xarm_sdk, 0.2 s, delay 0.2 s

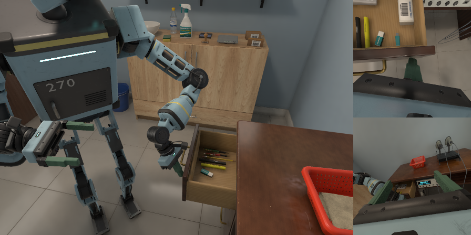R 433 -56 465, 53 84 -7, 84 -54 -10, 110. L 417 269 115, 41 26 -88, 48 -87 -3, 0. Camera 922 -65 855, -69 43 -59, 53 85 0
right.set_servo_cartesian([432.6, -56.3, 465.4, -125.7, -83.1, 3.3])
right.set_gripper_position(850)
left.set_servo_cartesian([417.4, 268.7, 115.4, -177.8, -28.8, 27.8])
left.set_gripper_position(0)

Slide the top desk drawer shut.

right.set_servo_cartesian([432.8, -55.7, 465.9, -125.9, -83.2, 3.5])
left.set_servo_cartesian([478.3, 330.5, 112.8, -176.9, -37.1, 37.1])
